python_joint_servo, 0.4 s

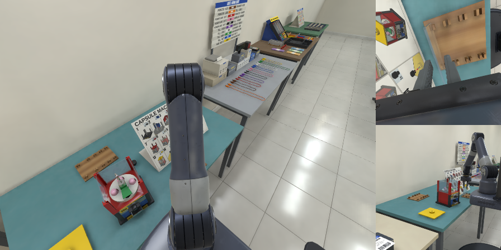R joints 43 43 100 -1 36 48, 352 -276 858, -1 0 -100, -100 0 1, 25. Torso joints 531. Base. Camera -5 91 1560, 47 -54 -70, -75 -66 0
arm.servo_j([0.754, 0.759, 1.752, -0.010, 0.636, 0.830])
arm.gripper.move(0.025)
torso.move(0.531)
base.move(0.000, 0.000, 0.000)

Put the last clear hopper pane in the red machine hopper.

arm.servo_j([0.753, 0.767, 1.752, -0.010, 0.627, 0.831])
